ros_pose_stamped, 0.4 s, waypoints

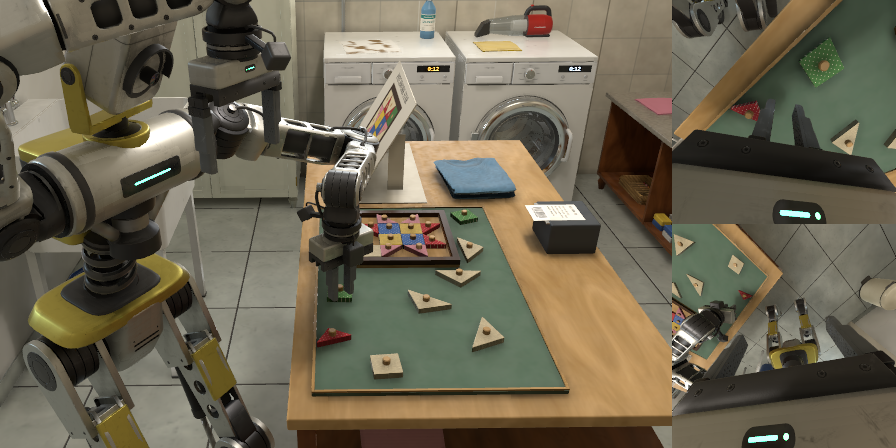R 340 -33 438, 0 0 -100, 0 -100 0, 110. L 325 216 72, -2 1 -100, 32 95 0, 25. Base. Camera 876 -600 743, -50 72 -48, 83 56 -1
right_pose: {position: {x: 0.3400, y: -0.0329, z: 0.4385}, orientation: {x: -1.000, y: 0.000, z: -0.001, w: 0.001}}
right_gripper: {position: 0.1100}
left_pose: {position: {x: 0.3251, y: 0.2158, z: 0.0723}, orientation: {x: -0.163, y: -0.987, z: -0.004, w: 0.012}}
left_gripper: {position: 0.0254}
base: {forward: 0.0000, left: 0.0000, turn_left: 0.000}

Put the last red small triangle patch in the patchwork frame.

right_pose: {position: {x: 0.3398, y: -0.0326, z: 0.4380}, orientation: {x: -1.000, y: 0.001, z: 0.000, w: 0.001}}
left_pose: {position: {x: 0.3495, y: 0.1563, z: 0.0608}, orientation: {x: -0.075, y: -0.997, z: 0.000, w: 0.002}}
base: {forward: -0.0007, left: 0.0000, turn_left: 0.000}
